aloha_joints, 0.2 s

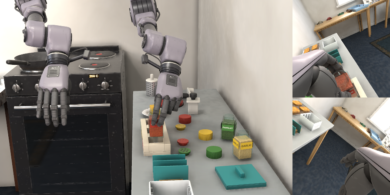R joints 33 -19 45 152 44 -161, 620 41 983, 0 0 -100, 100 0 0, 96, tips 15 -12 123, 26 105 124, 5 106 125, -16 106 122, -40 102 103. L joints 18 9 65 27 -47 -5, 574 302 944, 1 -26 -97, -100 -3 0, 38, tips 15 -20 124, 23 -73 125, 5 -73 125, -12 -43 56, -28 -40 51. Torso joints 786. Base. Camera 1681 254 1352, -96 2 -30, 3 100 -2
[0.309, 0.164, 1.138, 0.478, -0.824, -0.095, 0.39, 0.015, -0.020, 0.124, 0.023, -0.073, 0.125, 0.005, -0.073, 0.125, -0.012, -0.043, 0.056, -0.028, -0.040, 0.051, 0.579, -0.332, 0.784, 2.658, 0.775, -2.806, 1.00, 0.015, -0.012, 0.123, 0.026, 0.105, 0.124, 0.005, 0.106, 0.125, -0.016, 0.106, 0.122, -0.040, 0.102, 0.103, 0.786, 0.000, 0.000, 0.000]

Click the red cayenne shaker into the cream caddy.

[0.313, 0.165, 1.129, 0.488, -0.822, -0.110, 0.24, 0.020, -0.058, 0.111, 0.021, -0.053, 0.120, 0.005, -0.054, 0.118, -0.012, -0.043, 0.056, -0.027, -0.040, 0.051, 0.581, -0.331, 0.783, 2.659, 0.775, -2.806, 1.00, 0.015, -0.012, 0.123, 0.026, 0.105, 0.124, 0.005, 0.106, 0.125, -0.016, 0.106, 0.122, -0.040, 0.102, 0.103, 0.786, 0.000, 0.000, 0.000]
